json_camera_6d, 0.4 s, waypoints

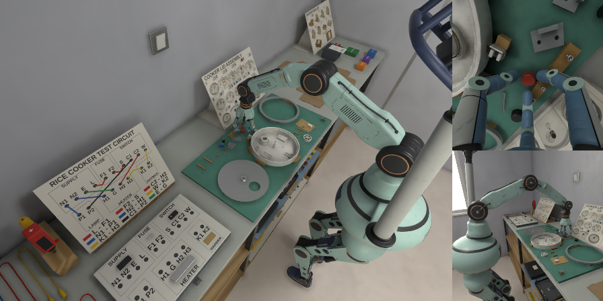R 90 -117 1365, -3 67 74, -79 -47 39, 32, tips 0 -24 146, 21 12 147, -21 12 146. Base. Camera 967, 4 -67 -74
{"arm": {"position": [0.090, -0.117, 1.365], "rotation": [-0.607, 0.578, -0.546, -0.794, -0.470, 0.385], "gripper": 0.032, "thumb": [0.000, -0.024, 0.146], "index": [0.021, 0.012, 0.147], "middle": [-0.021, 0.012, 0.146]}, "base": [0.000, 0.000, 0.000]}

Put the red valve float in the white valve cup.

{"arm": {"position": [0.089, -0.113, 1.369], "rotation": [-0.607, 0.577, -0.546, -0.794, -0.471, 0.384], "gripper": 0.031, "thumb": [0.000, -0.022, 0.146], "index": [0.019, 0.011, 0.147], "middle": [-0.019, 0.011, 0.146]}, "base": [0.000, 0.000, 0.000]}
